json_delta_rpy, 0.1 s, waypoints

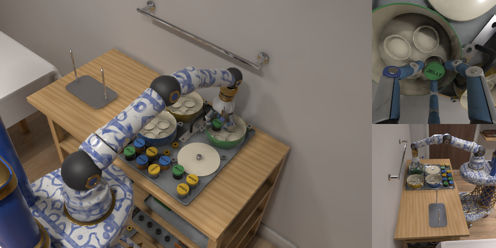R 683 -67 52, 0 11 -99, 0 99 11, 49, tips 0 -32 146, 28 17 146, -28 16 146. Base. Camera -269 -582 1121, 57 41 -71, 62 -78 5

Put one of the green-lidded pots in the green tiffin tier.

{"arm": {"position": {"x": 0.0, "y": -0.1, "z": 7.9}, "grip": 0.35, "thumb": {"thumb_x": 0.0, "thumb_y": -0.2, "thumb_z": 0.0}, "index": {"index_x": 0.0, "index_y": -0.4, "index_z": -0.1}, "middle": {"middle_x": -0.3, "middle_y": 0.7, "middle_z": 0.1}}, "base": {"forward": -0.4, "left": 0.5, "turn_left": 0.0}}
